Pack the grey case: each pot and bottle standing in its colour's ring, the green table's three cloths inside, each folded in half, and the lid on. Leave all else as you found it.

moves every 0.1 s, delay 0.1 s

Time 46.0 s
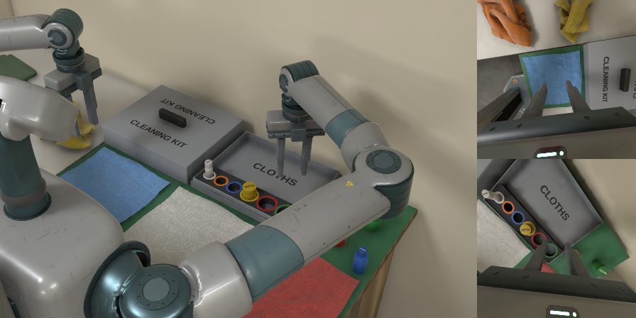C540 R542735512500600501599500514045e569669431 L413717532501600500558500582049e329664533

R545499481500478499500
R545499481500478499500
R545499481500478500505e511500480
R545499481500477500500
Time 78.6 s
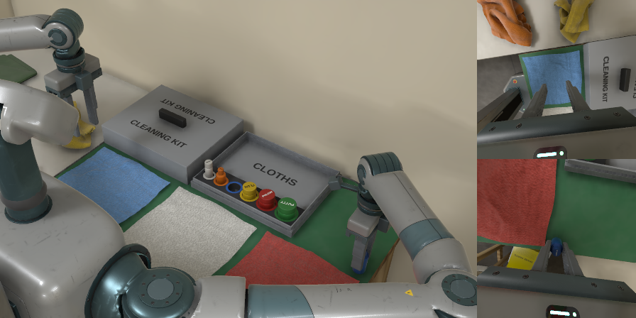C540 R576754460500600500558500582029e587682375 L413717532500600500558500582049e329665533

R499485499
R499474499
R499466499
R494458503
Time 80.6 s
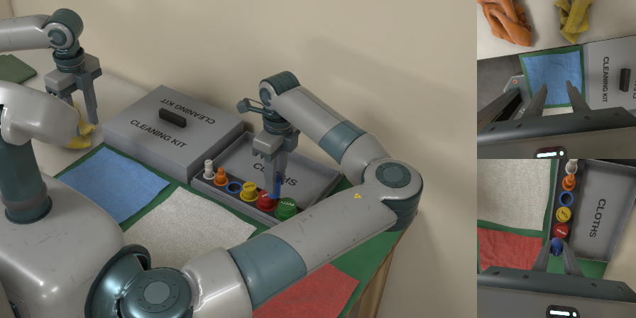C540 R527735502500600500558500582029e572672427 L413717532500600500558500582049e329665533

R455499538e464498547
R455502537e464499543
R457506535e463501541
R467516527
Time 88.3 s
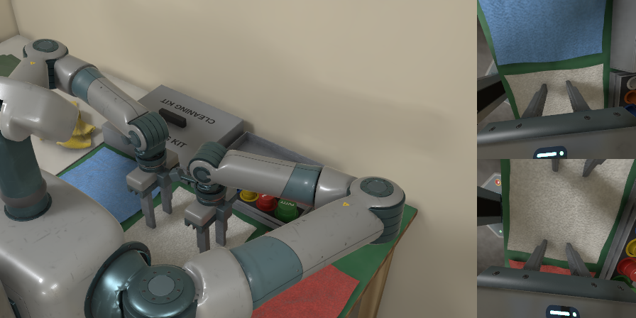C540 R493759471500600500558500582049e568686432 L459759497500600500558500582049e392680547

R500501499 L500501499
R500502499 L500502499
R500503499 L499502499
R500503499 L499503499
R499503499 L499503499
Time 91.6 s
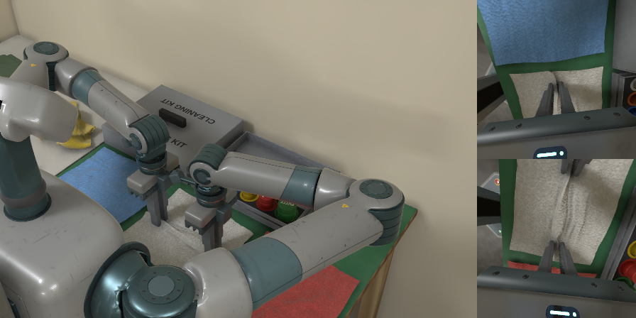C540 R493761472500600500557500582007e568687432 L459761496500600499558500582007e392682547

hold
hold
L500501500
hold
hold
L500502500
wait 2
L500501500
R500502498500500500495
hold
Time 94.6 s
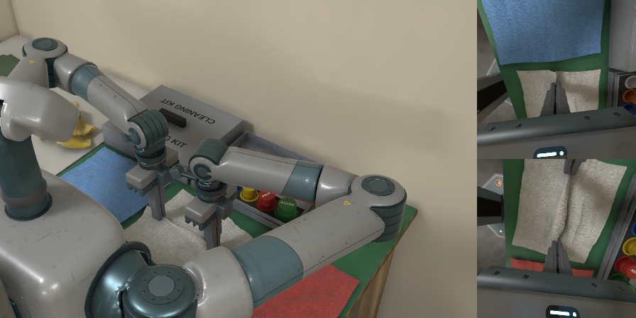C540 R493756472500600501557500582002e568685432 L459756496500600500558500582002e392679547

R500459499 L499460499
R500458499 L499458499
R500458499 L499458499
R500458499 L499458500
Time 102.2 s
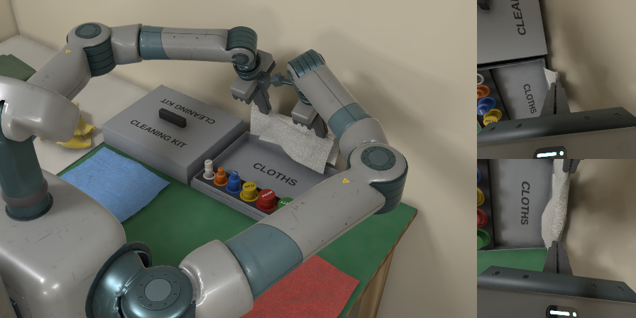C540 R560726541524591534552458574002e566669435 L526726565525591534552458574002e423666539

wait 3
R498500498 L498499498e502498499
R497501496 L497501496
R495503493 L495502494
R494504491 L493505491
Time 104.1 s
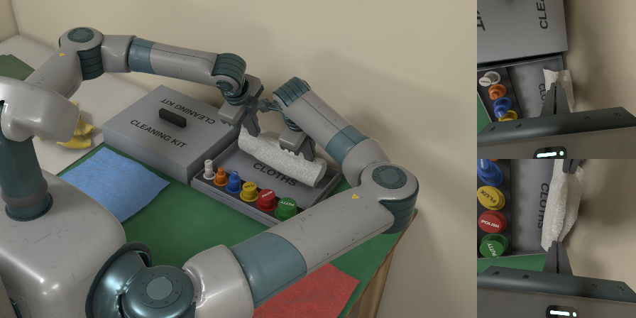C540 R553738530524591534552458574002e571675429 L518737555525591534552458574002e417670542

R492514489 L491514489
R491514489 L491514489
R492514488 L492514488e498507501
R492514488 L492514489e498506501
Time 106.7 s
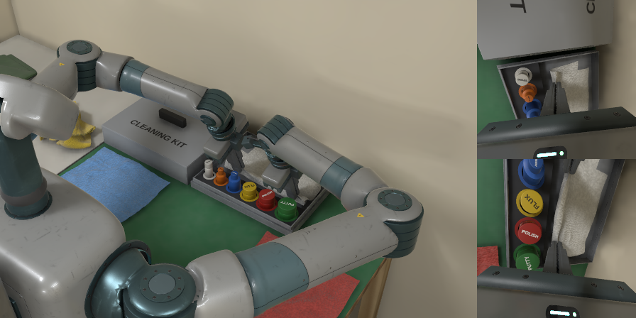C540 R542756515520594528554466577002e573685424 L508755540520594528554466577002e413679543

R496496494489500507500e495493510 L496497494489500507500e509498496
R496497494490500507500 L495497494490500507500e510497498
R495497494489500507500 L495496494490500507500
R495497494490500507500 L495497494490500507500
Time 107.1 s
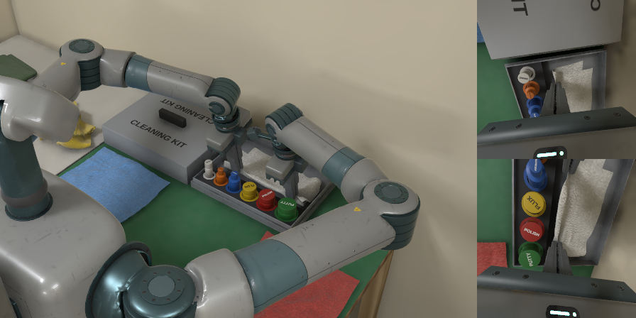C540 R541755514512598517556480580002e572683426 L506755538512598517556479580002e415678543

R496497495491500506500 L496497495491500506500
R497497496493500505500 L497498496493500505500
R498497497 L498498497496500503500
L498499498498500502500
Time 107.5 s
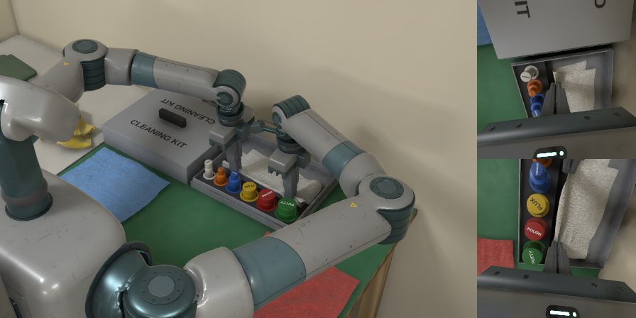C540 R540754512505600507557492582002e570682429 L506754537505600507558491581002e417677542

hold
L499499499
hold
hold
R499499499500500500515 L500499499500500500515
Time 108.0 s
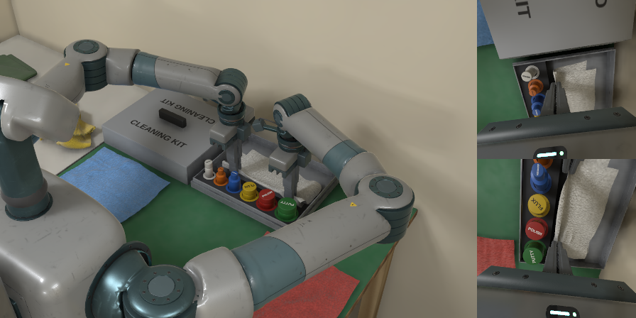C540 R540754512504600506557493582002e570682430 L505754537504600506558493581002e418678542

hold
hold
L499499499
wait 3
R500493499 L499493499
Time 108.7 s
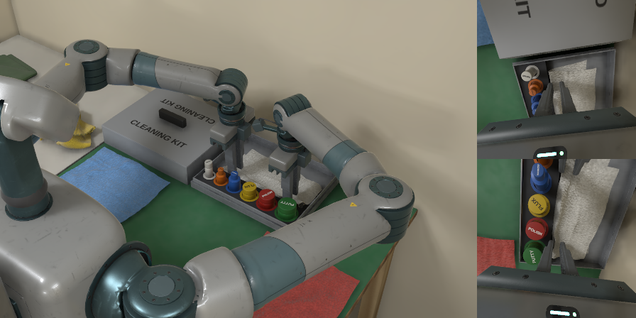C540 R540754512504600506557493582017e570682430 L505754537504600506558493581017e418678542

R500486499 L499486500
R500475500499501501500 L499475500499500500500
R498468500499501501505 L498467500499500501505
R490462499498500501500 L490461499499500501500
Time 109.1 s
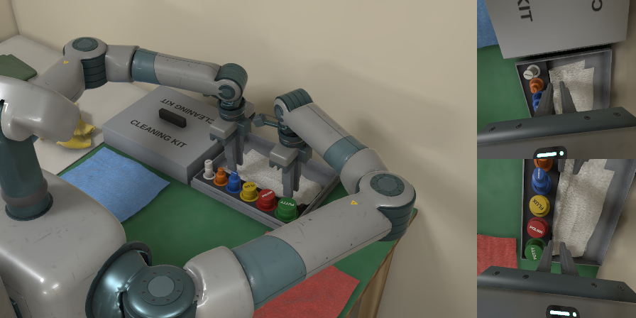C540 R540749512504600506558493581019e570680429 L505749537504600505558493581017e418676542

R479460497498500501504 L480460496498500501507
R464465494498500502500e491480512 L465466494498500502500e474480507
R452474493497500502504 L453474493497500502504
R446482492497500502500 L446482493497500502500
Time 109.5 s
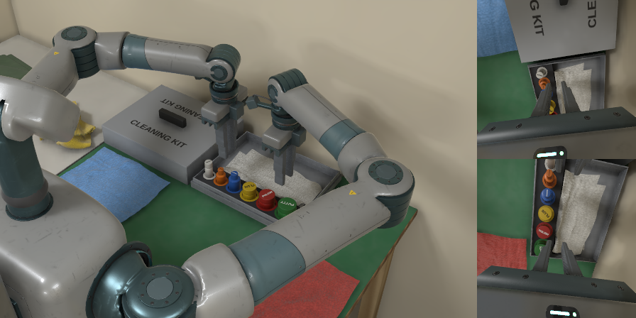C540 R533737511502600504558496581030e569674432 L499738536503600504558496582030e413670543

R443487493497500502500 L443487493497500502500
R442491496 L442492495497500502500
R441495497498500501503 L441495497498500502503
R441499499 L441499500
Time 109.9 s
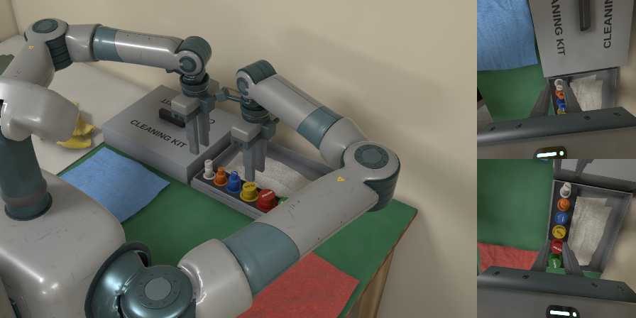C540 R515733510500600501558499581033e564671438 L480733534501600501558499582033e398667546

R441502501 L442501502e447501502
R442504502e472501529 L442503503
R442504502e470501529 L442504503500500501503
R442503502e469499528 L442504502
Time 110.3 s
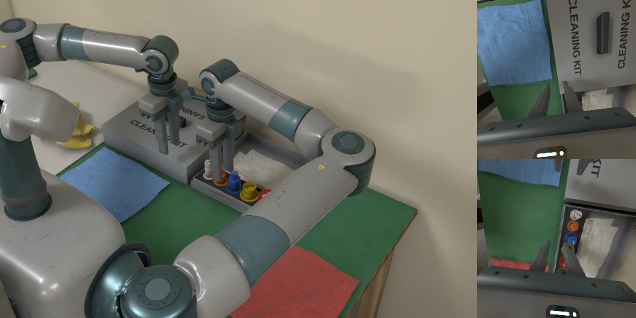C540 R496734510500600500558500581033e555671448 L461734535501600500558499582036e379667547

R442504502500500500504 L442505502
R442504502 L443504503
R442504503 L443504503500500500503
R442504502501500501500 L443503503
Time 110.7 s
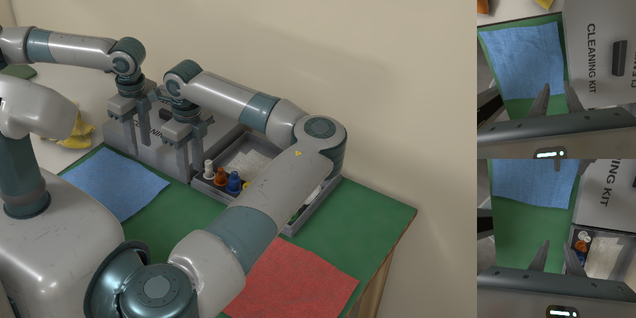C540 R477736511501600499558500581037e544671457 L442736536500600500558500582039e360668545

R443503502501500501503 L443503502
R443503502 L443503502
R443504502 L443504502500500501503
R443508502e453503522 L444508502
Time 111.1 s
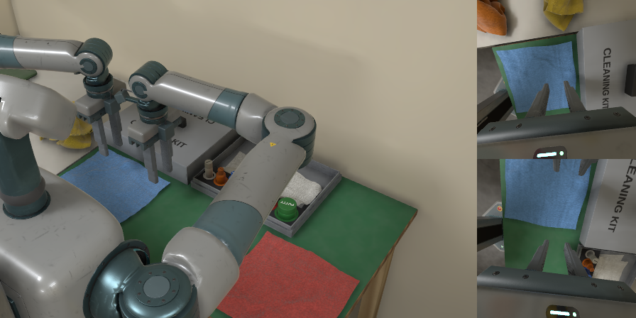C540 R458737512500600500558500581040e531672466 L423737537501600500558499582042e340671539

R446514502 L447514502e451512473
R457527501 L457527502e461514477
R469537501 L469538501e473512483
R483543500 L483543500
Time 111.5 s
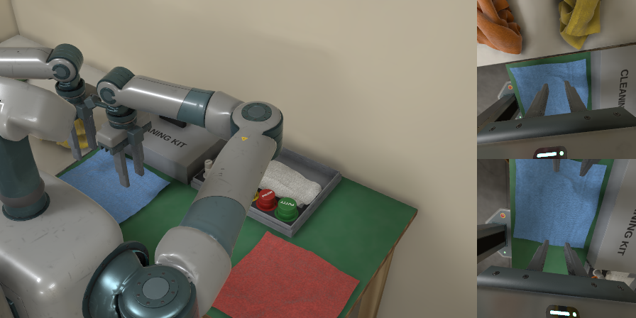C540 R441743513500600500558500581040e517673472 L407743538501600500558499582041e324675530

R493541500 L493541499
R498533499 L498533499
R500525498 L500524499
R500515498 L500514499
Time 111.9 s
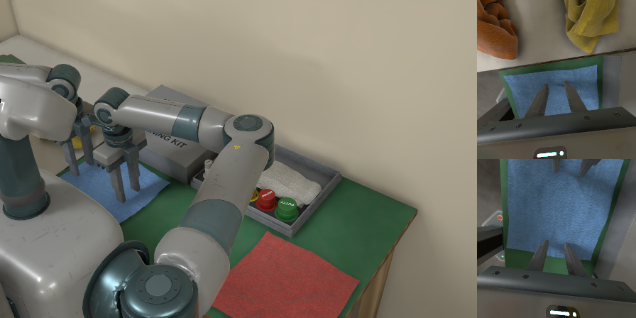C540 R438756514500600500558500581040e513682474 L404756539500600500558500582041e320678528

hold
hold
hold
hold
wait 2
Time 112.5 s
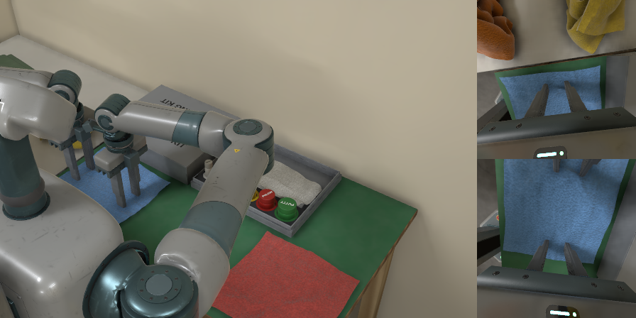C540 R438759514500600500558500581040e513684473 L404759539500600500558500582041e320680528

hold
L501498499
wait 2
R500500499
R500501499 L500501498
R500502499 L500502498
R500502498 L500503498
R500502498 L500502499
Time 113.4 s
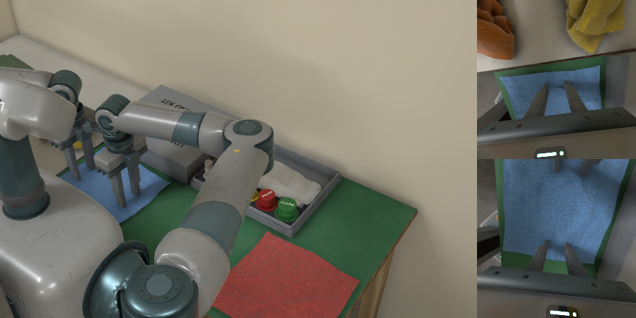C540 R438759514500600500558500581040e513684473 L404759539500600500558500582041e321680528

R500502498 L500502499
R500503499 L500502499
R500503499 L500502499
R500503499 L501502499
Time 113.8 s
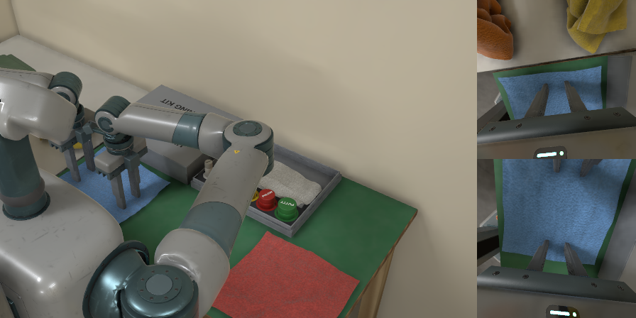C540 R438761513500600500558500581040e513685473 L404761539500600500558500582041e321680528

R501503499 L501502499
R500503499500500500495 L501502499500500500494
R500502499
hold
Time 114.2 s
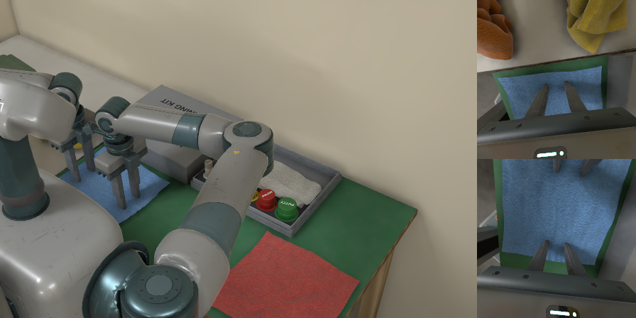C540 R438761513500600500558500581037e512685473 L404761539500600500558500582036e321680529

hold
R501502500500500500493 L500501499500500500493
hold
R501501499
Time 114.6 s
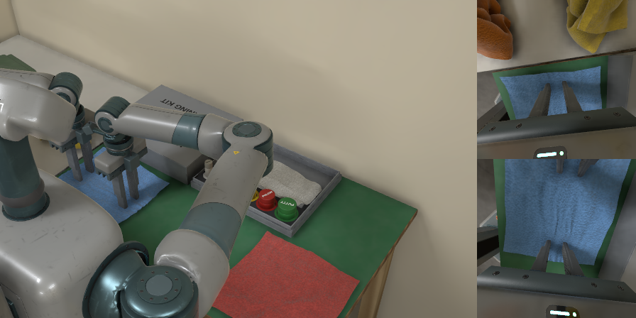C540 R438761513500600500558500581030e512685473 L404761539500600500558500582030e321680529

hold
R501501499500500500493 L500502499500500500493
R501502499
L500501499
hold
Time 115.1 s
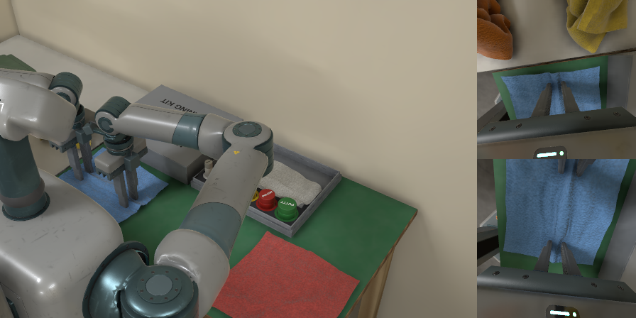C540 R438761513500600500558500581024e512685473 L404761539500600500558500581024e321680529

R501501499500500500494 L500501499500500500493
hold
R501502499
L500502499
R500502499500500500493 L500502499500499500493
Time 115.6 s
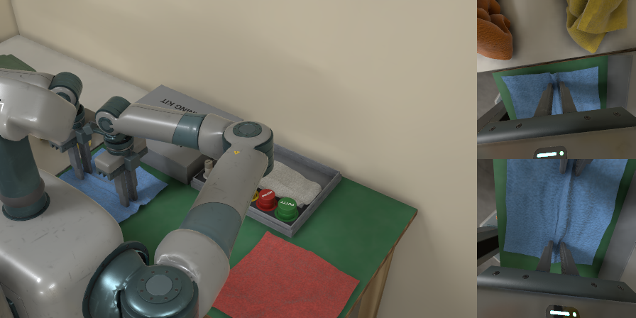C540 R438761513500600500558500581019e513686473 L404761539500600500558500581018e321680529

L500501499
R500501499
L500502499500500500500
R500502499500500500495 L500502499500500500496
hold
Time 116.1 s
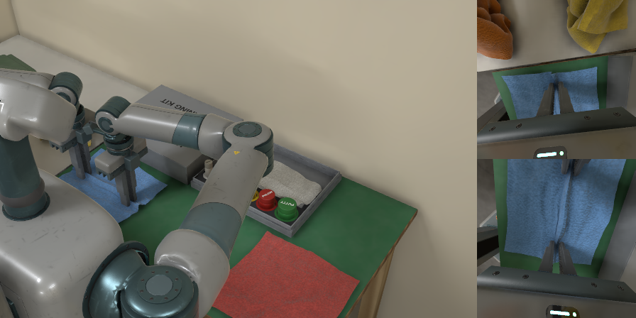C540 R438761513500600500558500581012e512686473 L404761539500600500557500582012e321680529

L500501499
hold
R501501499500500500495 L500502499500500500495
hold
R501502499
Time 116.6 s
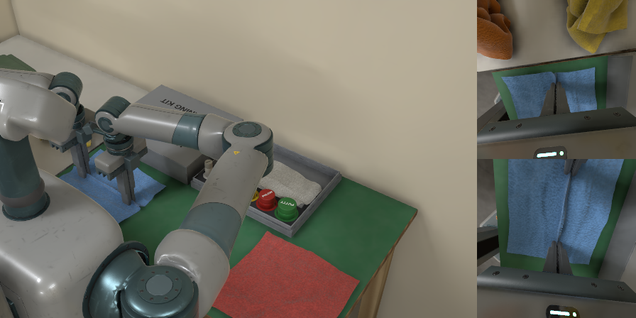C540 R438761513500600500558500581002e512686473 L404761539500600500557500582002e321680529

hold
hold
L499501499
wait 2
R501498499 L500498498
R501494499 L500494498
R501488499 L500487499
R500481498 L500480499
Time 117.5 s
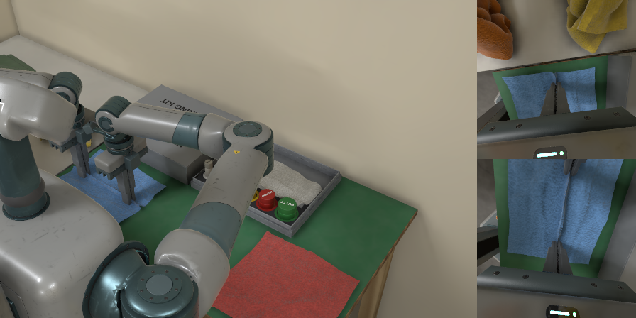C540 R438760514500600500558500581002e513685473 L404760539500600500558500582002e321680528

R500474498 L500474498
R500469498 L500470498
R501464499 L500464498
R500460499 L500460499
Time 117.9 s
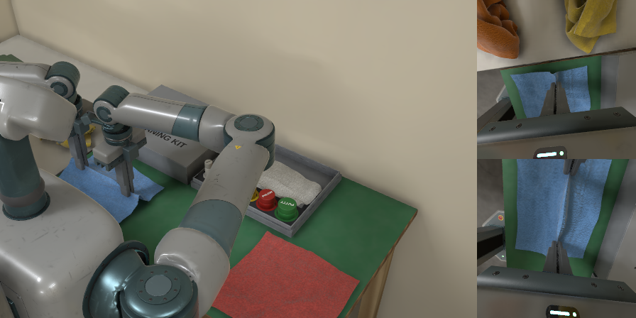C540 R438752514500600500558500581002e513681473 L404752538500600500558500582002e320678528

R500457498 L500457499
R500455498 L500456499
R501455498 L501455499
R503456498e500473498 L502455499
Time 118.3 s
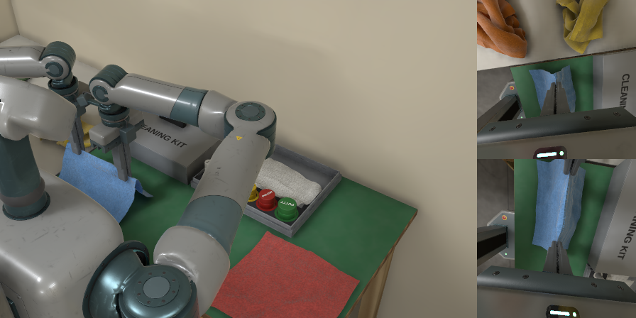C540 R438738513500600500558500581002e513674473 L404738539500600500557500582002e320675528

R508457499e502473497 L506456499
R513458499500500499500e505472495 L511458499
R520460500501500498500 L518461499502500499500e518482510
R525464500503499498500 L525464500503500498500
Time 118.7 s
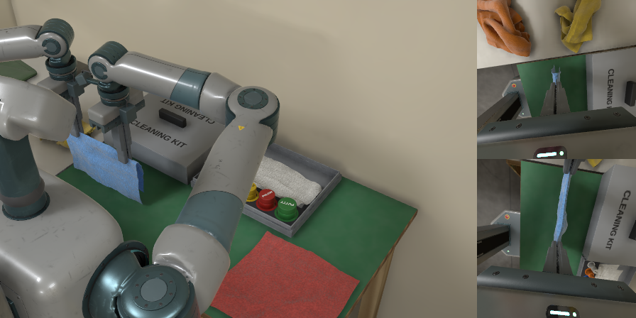C540 R440724514500600500558500581002e514665472 L406724539501600500558500582002e322671529

R531468501503500498500 L530467500504500498500
R535472501504500497500 L534471500504500498500
R538475501504500497500 L537474501504500498500
R539478502504500497500 L538478501504500497500
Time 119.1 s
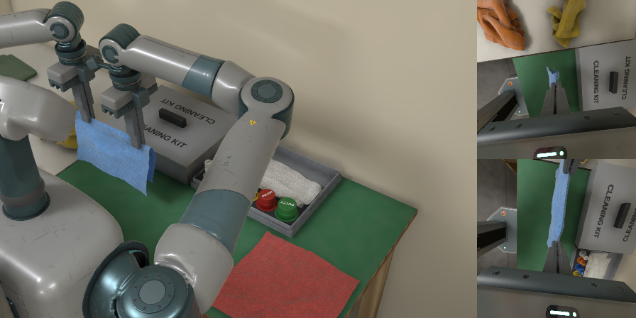C540 R450714514502600504558495581002e520658469 L416714539503600504557495582002e330665534

R541481502503500497500 L540480501504500497500
R542484502503500497500 L541483501504500497500
R543486502503500497500 L543486502504500497500
R544489502504500497500 L543489503504500497500
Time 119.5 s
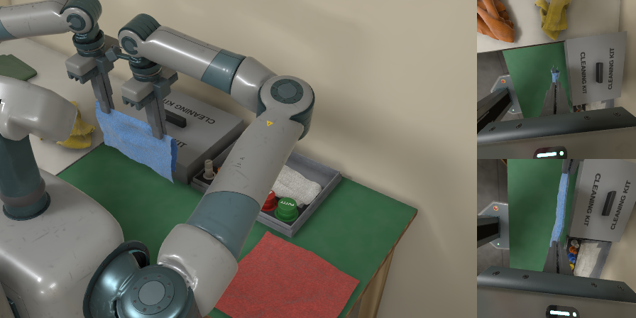C540 R463708516505600508558490581002e529654464 L429708540506600508557490581002e341660538

R544492502504500497500 L544492503504500497500e537490510
R544494503504500496500 L544494503504500497500
R545496503504500496500 L544496503505500497500
R545498503504500497500 L544498504505500497500
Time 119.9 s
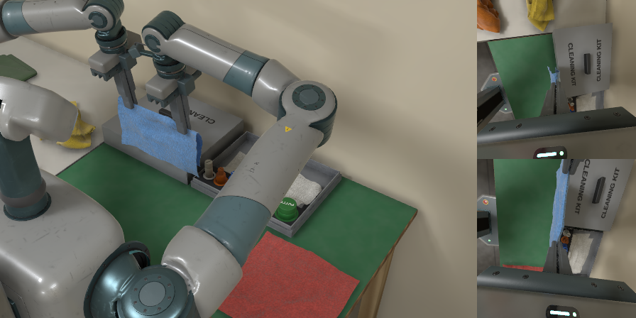C540 R478706517509599512557485581002e538653458 L443706541508599512557485581002e354657542

R545499503504500497500 L544499503504500497500
R545500503504500497500e525502481 L545499504504500497500
R545499503504500497500e523500481 L544499503504500497500
R545499503504500497500 L544499504504500497500
